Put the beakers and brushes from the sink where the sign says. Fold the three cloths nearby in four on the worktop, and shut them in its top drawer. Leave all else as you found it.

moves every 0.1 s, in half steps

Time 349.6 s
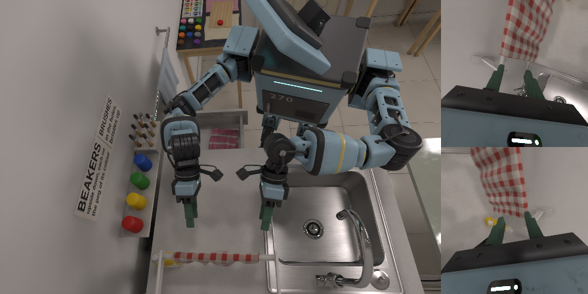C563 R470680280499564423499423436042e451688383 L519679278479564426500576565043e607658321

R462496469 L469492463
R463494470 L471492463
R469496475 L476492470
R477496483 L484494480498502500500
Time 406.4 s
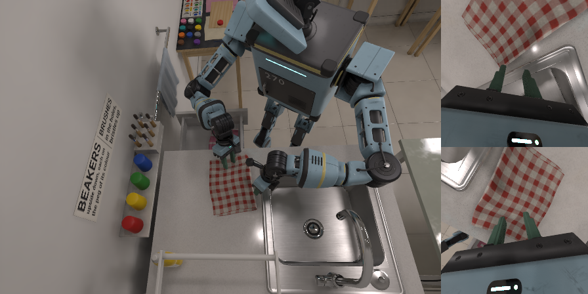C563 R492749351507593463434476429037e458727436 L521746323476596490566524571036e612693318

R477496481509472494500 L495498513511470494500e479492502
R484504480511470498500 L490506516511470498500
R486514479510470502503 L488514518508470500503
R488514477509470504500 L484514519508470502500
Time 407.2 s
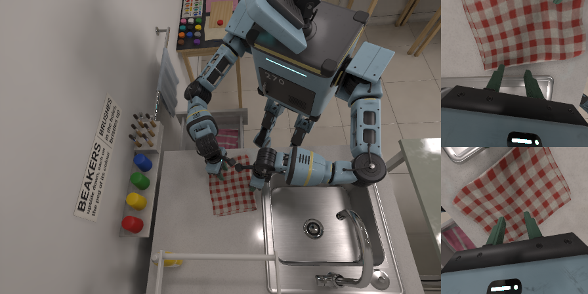C563 R486754342519597483473489404040e461718426 L515751330479598494527512595042e603696320

R488514477509470504504 L484516519508468502500
R488514477510470502500 L484516517510470502500
R487514477510470502503 L484516517510470502503
R487514477507470504500 L482514519508470502500
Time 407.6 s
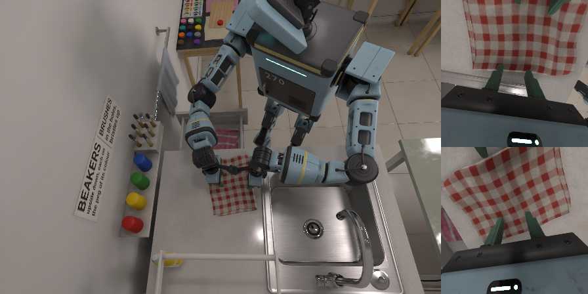C563 R484757337520598495496496400045e467713417 L512754334479598496504505600045e599700321

R486512479507470504500 L484514517508470502500e480506506
R489510483505476503500 L486512516508476502500
R492506488503482503500 L492508510506482501500
R495504493 L495504505
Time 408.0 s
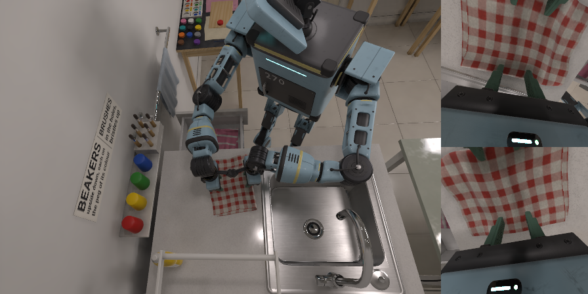C563 R482759334519598502512500401045e474707410 L509757337479598497488500599045e596701322

R498500498502498500500 L498500502
R500500500 L500500500500500500500
hold
R498502500 L500502500
R498510502 L498510502
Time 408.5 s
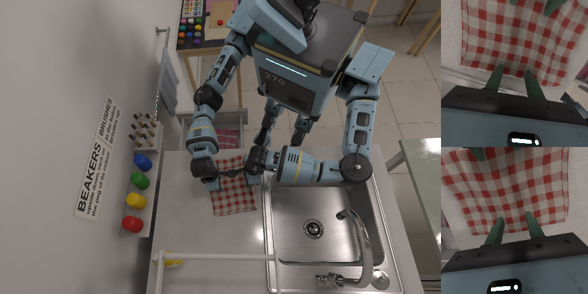C563 R482759334519598503513501401045e475707409 L509757337479598497487500599045e596701322

R496520501 L497520503
R493526503 L497526505
R496524501 L495526503
R498518502 L496518501
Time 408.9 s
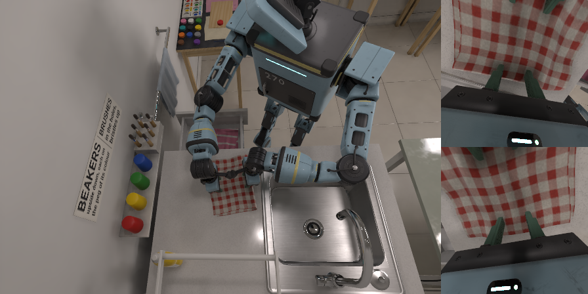C563 R481764334519598503512501401045e475709410 L508762338479598497487500599045e595704323

R500512500 L498512500
R500508500 L500510500
R500508500 L502510500
R500510500 L502508500
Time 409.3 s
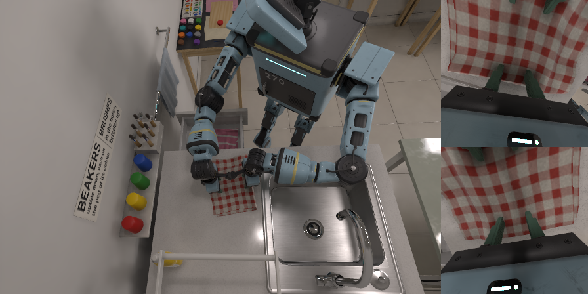C563 R481766334519598503512501401045e476709410 L508764338479598497488500599045e595705323

R500510500 L500508500
hold
hold
hold
R500504500 L500504500
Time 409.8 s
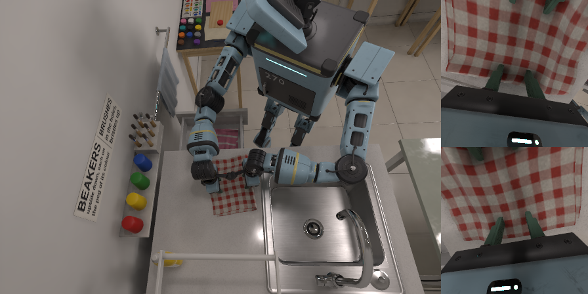C563 R481767334519598503512501401045e476710410 L508765338479598497488500599045e595706323

R500506500 L500506500
R500508500 L500508500
L500510500
R500508500500500500500
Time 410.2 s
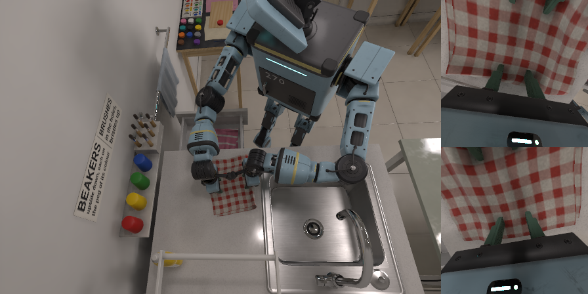C563 R481767334519598503512500401045e476710410 L508765338479598497488500599045e595706323

hold
hold
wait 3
R500508500500500500496 L500510500500500498496
hold
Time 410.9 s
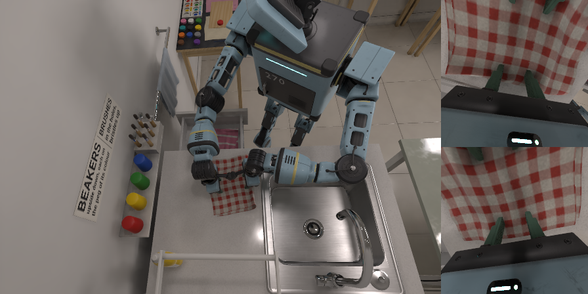C563 R481767334518598503513500401044e476710410 L508765338479598497488500599044e595706323

L500510500500500500500
hold
R500510500500500498496 L500510498500500500496
hold
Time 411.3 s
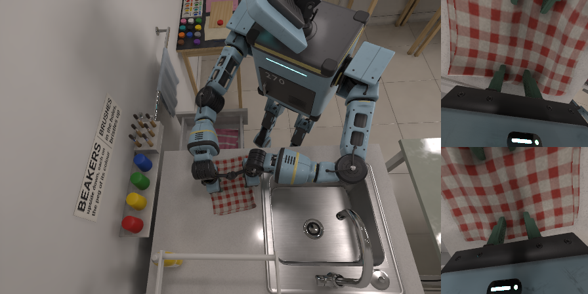C563 R481767334518598503513500401038e476710410 L508765338479598497488500599037e595706323

R500510500500500500495 L500510498500500498495
hold
R498510498500500500496 L500510498500500500496
hold
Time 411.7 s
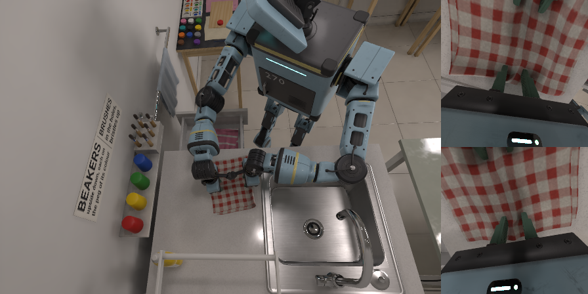C563 R481767334518598503513500401030e476710410 L508765338479598497488500599029e595706323

R500510500500500498495 L500510498500498500495
hold
R498510500500500500495 L500510498500500498495
hold
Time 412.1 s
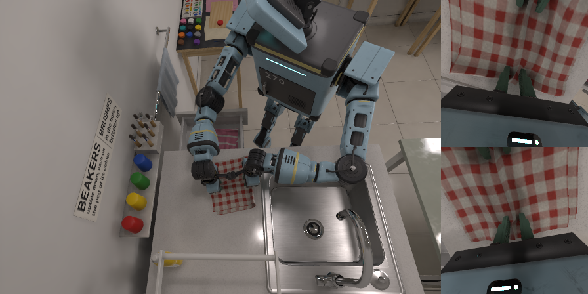C563 R481767334519598503513500401021e476710410 L508765338479598497487500599021e595706323

R498510500500500500496 L500510498500500500495
hold
R498510500500502500495 L502510498500500498496
hold
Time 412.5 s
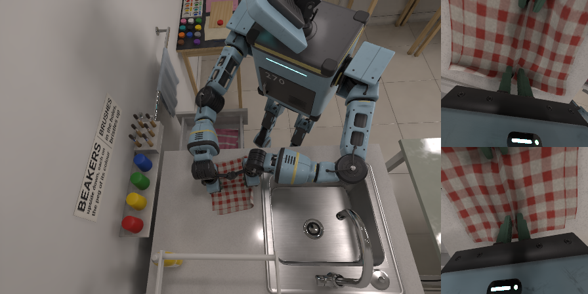C563 R481767334519598502513500401013e476710410 L508765338479598497487500599013e595706323

R498510500500500500496 L500510498500500498496
hold
R498510500502500500497 L500510498500500500497
hold
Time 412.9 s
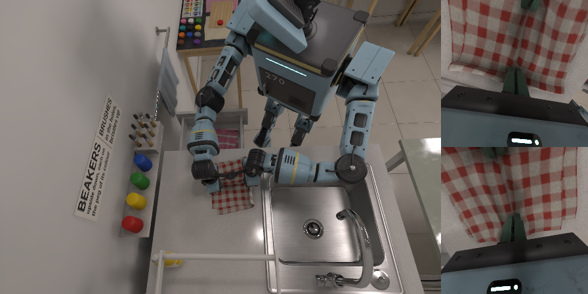C563 R481767334519598502513500401004e476710410 L508765338479598497488500599003e595706324

R498510500500500500497 L503510497500500498497
hold
hold
R498512500502500500504
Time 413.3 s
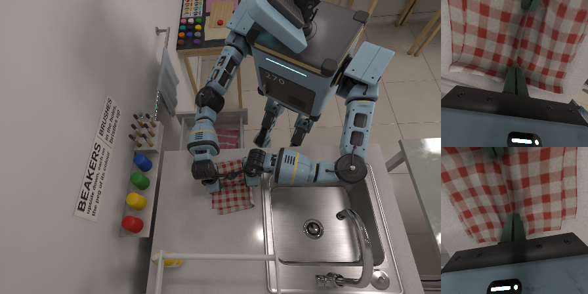C563 R481767334519598502513500401002e476710410 L508765338479598497488500599002e595706323

hold
L502510498500500500504
R498512502500500500500
hold
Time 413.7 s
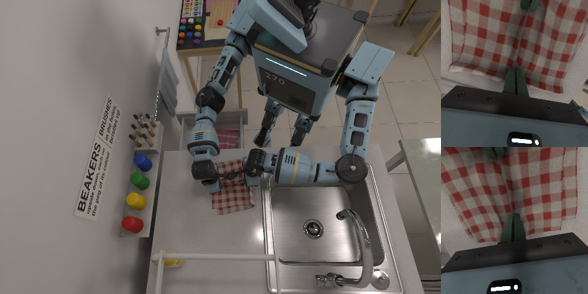C563 R481767334519598503513500401002e476710410 L508765338478598497488500599002e595706323

hold
hold
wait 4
R498512500502500500515 L503510497500498498514
R498512500502500500506 L503510497500498498506
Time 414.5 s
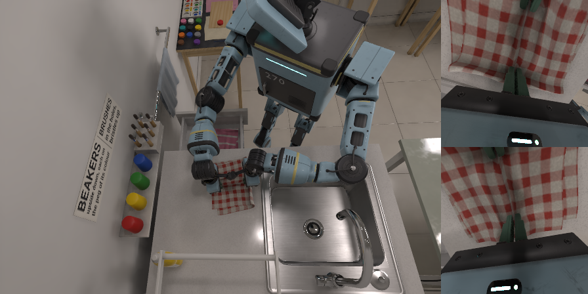C563 R481767334519598502513500401012e476710410 L508765338478598497488500599010e595706323

L502510498500500498500
R498512502500500500494 L500510500500500498494
R498512502500500500497
R496512501500500500497 L500510500500500498497
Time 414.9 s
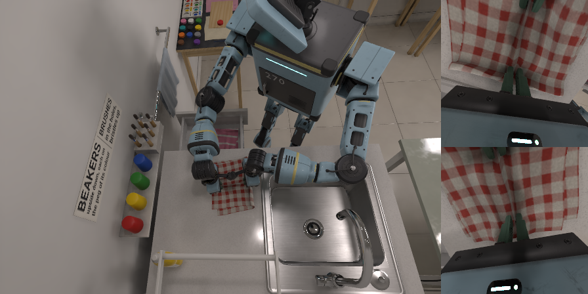C563 R482767334519598502513500401010e476710410 L508765338479598497487500599007e595706323

hold
R496512501502500500505 L502510498500500498506
hold
hold
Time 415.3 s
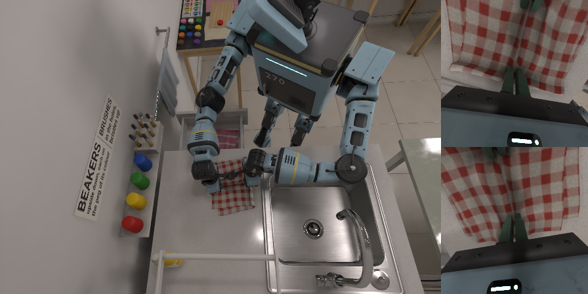C563 R481767334519598503513500401006e476710409 L508765338479598497488500599006e595706323

R498512502500500500507 L500510500500500500507
hold
L502510500500500498500
hold
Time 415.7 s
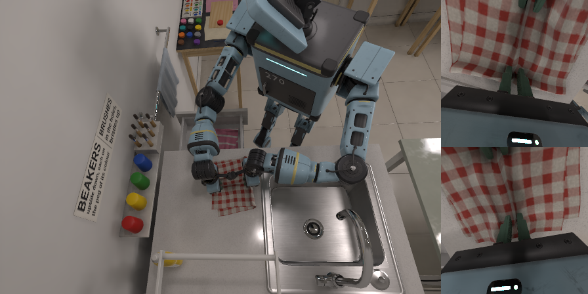C563 R481767334519598502513500401013e476710410 L508765338479598497488501599013e595706323

R498512502500502500506 L500510500500500498506
hold
R498512502502500500500
hold
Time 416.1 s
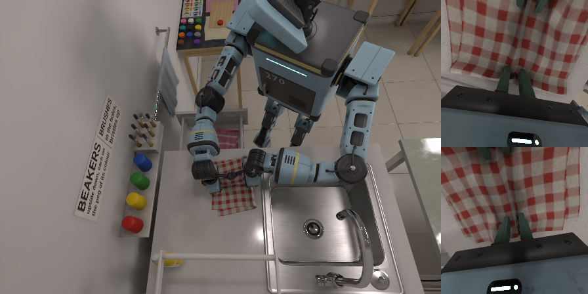C563 R481767334518598502513500401019e476710410 L508765338479598497488501599018e595706323

R498512502502500500507 L500510500500500500507
hold
hold
hold
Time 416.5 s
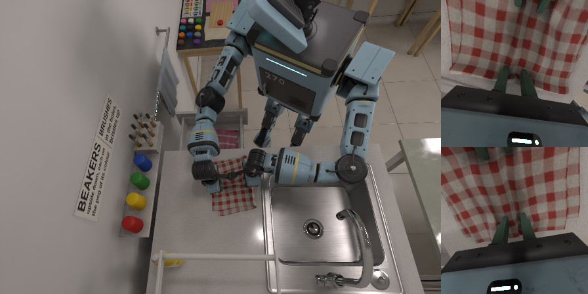C563 R481767334518598503513500401025e476710409 L508765338479598497488501599025e595706323

R498512502500500500507 L502510502500500498507
hold
hold
L500510500
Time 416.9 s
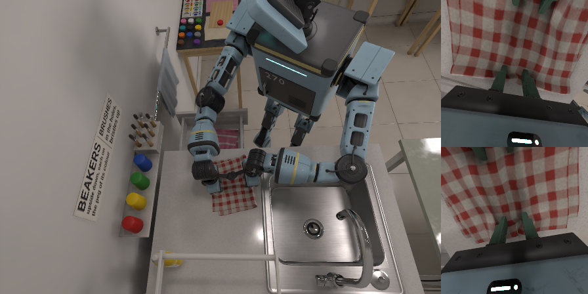C563 R481767334518598502513500401031e476710410 L508765338479598497488501599031e595706323

R497512503500500498507 L500510500500500500507
hold
hold
hold
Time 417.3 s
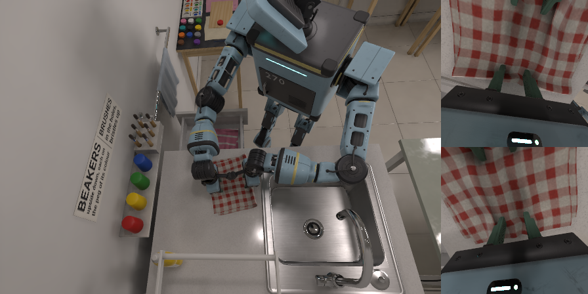C563 R481767334519598502513500401038e476710410 L508765337479598496488501599038e595706323

R498512502502502500507 L500510502500500498507
hold
R498512502500500500500
hold
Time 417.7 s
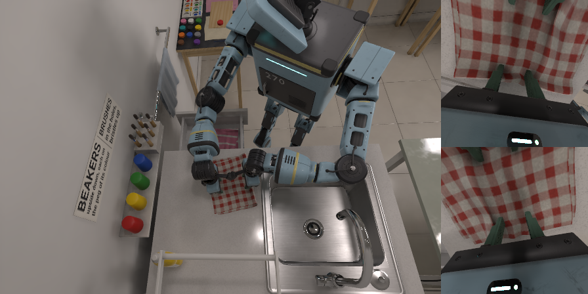C563 R481767334519598502513500401045e476710409 L508765338479598497488501599044e595706323

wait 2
L500512500
R498516502 L500514500
L502516500
R498518502 L502518500
hold
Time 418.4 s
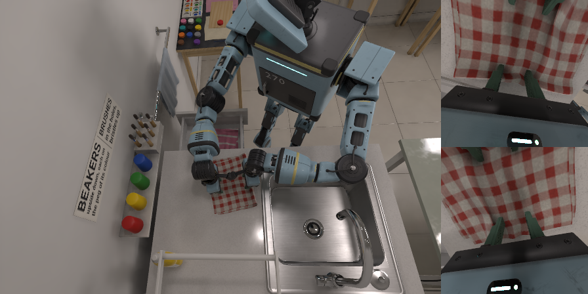C563 R481767334519598502513500401044e477710409 L508765338479598497488501599044e595706324

L500518500500500498500
hold
hold
R498518502500500500497 L502518500500500498497
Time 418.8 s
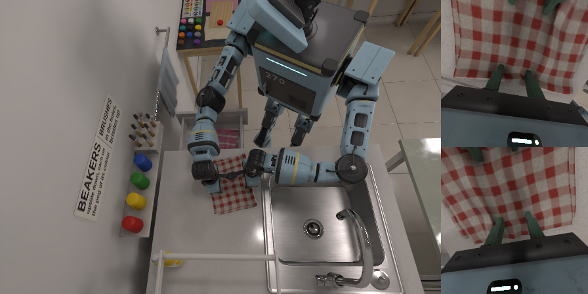C563 R481767334518598502513500401044e477710409 L508765338479598497488500599044e595706324

hold
L500518500
hold
R498518502500500498497 L500518500500500498497
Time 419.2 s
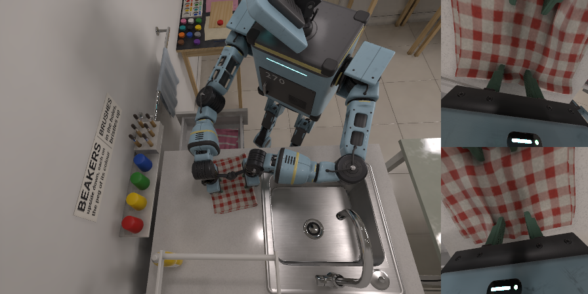C563 R481767334518598503513500401042e476710409 L508765338479598497488500599041e595706324

hold
hold
R498518500500502500500
R498518500500502500497 L500518498500500500497
hold
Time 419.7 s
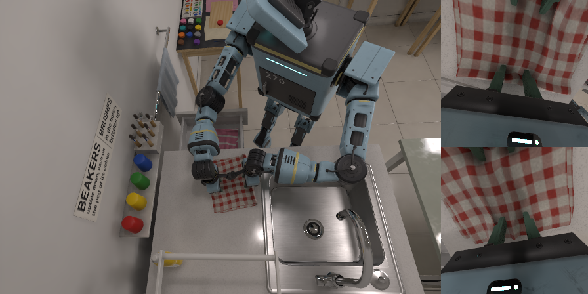C563 R481767334518598502512500401036e476710409 L508765338479598497488500599036e595706324

hold
hold
R498518500500500500497 L502518498500498498497
hold
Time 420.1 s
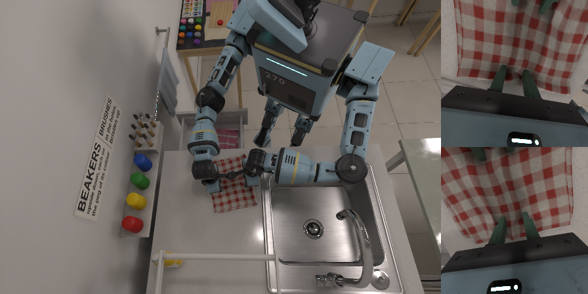C563 R481767334518598502513500401034e476710410 L508765338478598497487500599034e595706324

hold
hold
R498518500500500498497 L500518498500500498497
hold
hold
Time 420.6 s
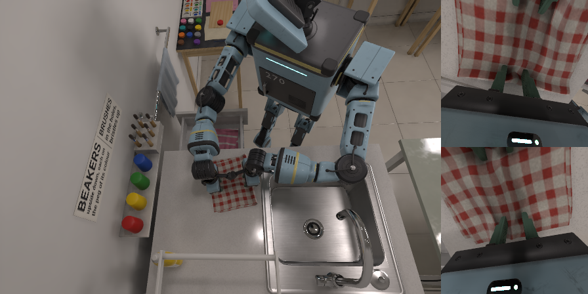C563 R481767334518598503513500401031e476710409 L508765338479598497487500599031e595706324

hold
R498518500500500500497 L501518496500500498496
hold
R498518500500500500497
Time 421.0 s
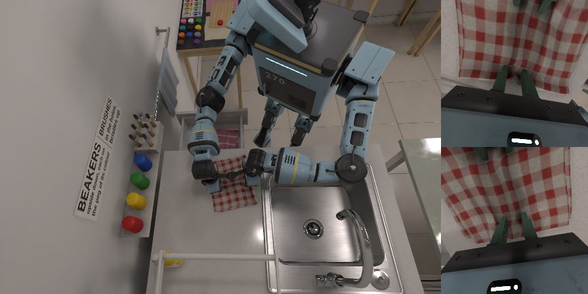C563 R481767334518598502513500401027e476710410 L508765338479598497488500599028e595706324

hold
R498518498500500498497 L503518497498500498497
hold
L502518498500500498500
hold
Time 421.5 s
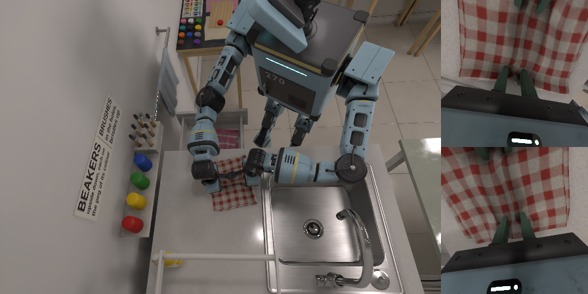C563 R481767334519598503513500401025e476710409 L508765338479598497488501599025e595706324

R498518500500500500497 L501518496500500498497
hold
hold
L503518497
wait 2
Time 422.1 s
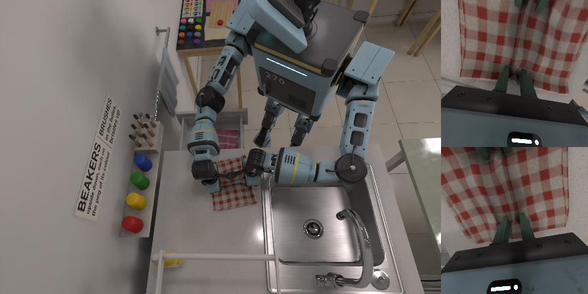C563 R481767334518598502513500401023e476710410 L508765338479598497488500599023e595706324

R498518500500502500497 L503518497500498498496
hold
hold
hold
R498518500500500498496 L503518497500500498497
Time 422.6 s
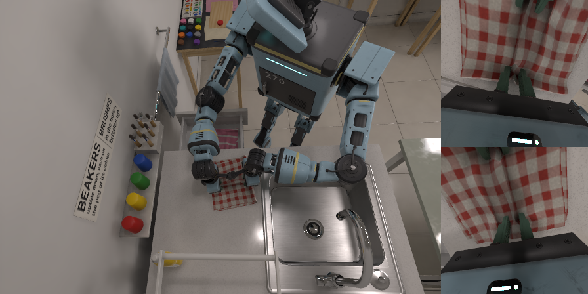C563 R481767334518598502512500401021e476710410 L508765338479598497487500599019e595706324

hold
hold
hold
R498520500502500500496 L503518497500500498496
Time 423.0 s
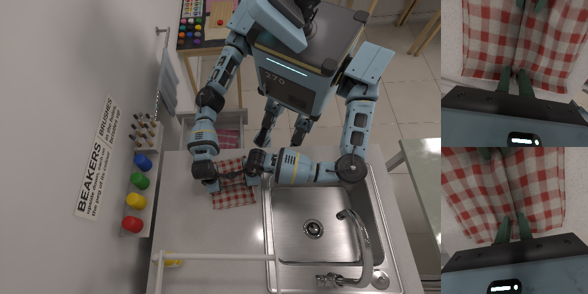C563 R481767334519598502513500401015e476710410 L508765338478598497488500599015e595706324

hold
hold
hold
R498518502500500500496 L502518498500500498496
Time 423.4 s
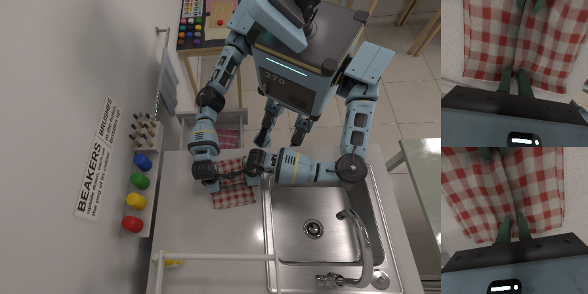C563 R482767334518598502513500401012e477710409 L508765338478598497488500599012e595706324

hold
hold
hold
R496518501502502498497 L503518497500498498497
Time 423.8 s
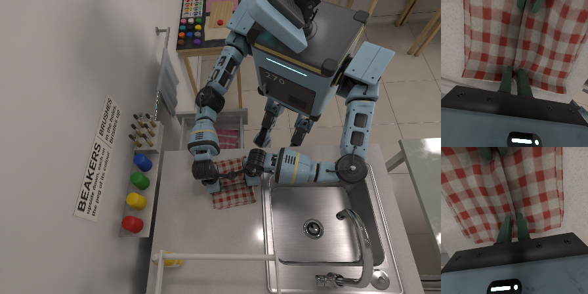C563 R482767334519598502513499401011e476710410 L508765338478598497488500599010e595706324

hold
R496518501502500500500
hold
R496518501502500500497 L502518498501500496497
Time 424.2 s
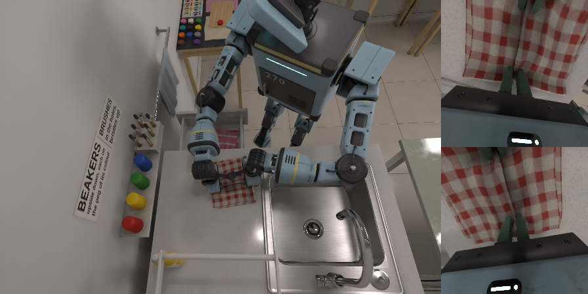C563 R482767334519598502513500401008e477710409 L508765338478598497487500599007e595707324

hold
hold
L502518498500500498500
R495518503500502500497 L502518498500500498497
hold
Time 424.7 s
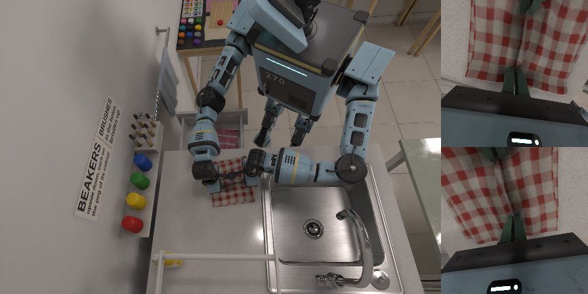C563 R482767334519598502513500401003e476710410 L507765338478598497488501599004e595706324

R491518502502500502497
hold
hold
R491518502502502500504
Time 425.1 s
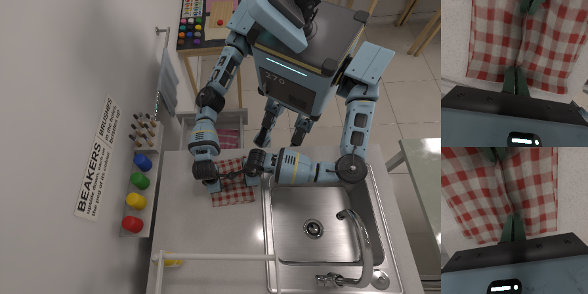C563 R482767334519598502513500401003e476710410 L507765338478597497488500599004e595706324

hold
hold
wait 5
R491514502 L504512499
R491508502 L504506499
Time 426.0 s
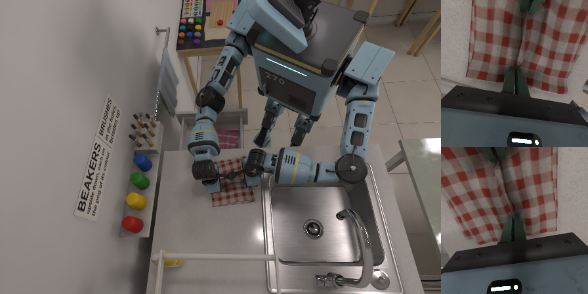C563 R482767334519598502513500401003e476710410 L507765338478597497488500599004e595706324

R491498502 L504496499
R491486502 L504486499e499484496
R493478503 L504480501
R495476503500500502500 L504478501
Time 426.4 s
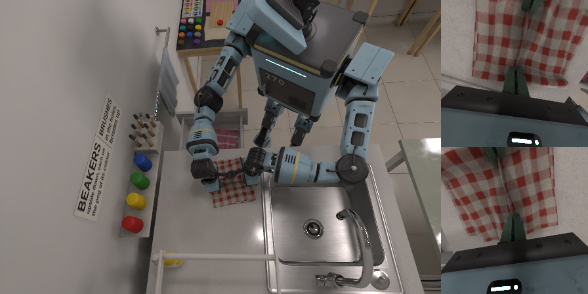C563 R482764334519598503513500401003e475710410 L508761338479598497488500599003e595704323

R496474501e489484504 L504476501
R496474499e491480502 L502474498
R498472498498500502500e494484501 L503472497
R499470496 L503470495498500498500
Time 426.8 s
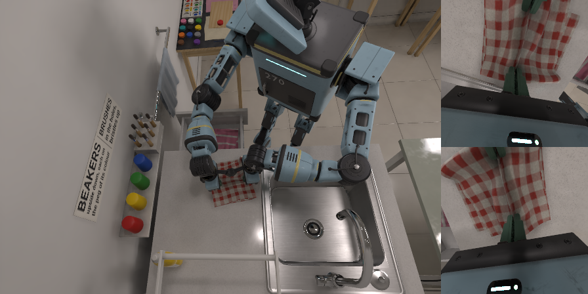C563 R482758334519598502513499401003e473706410 L508755337479598497488500599003e595701322

R497468495498500500500 L503468495
R497470495498502500500 L503470495498500498500
R497468495 L504468493
R497468495498500502500 L503468495498500498500
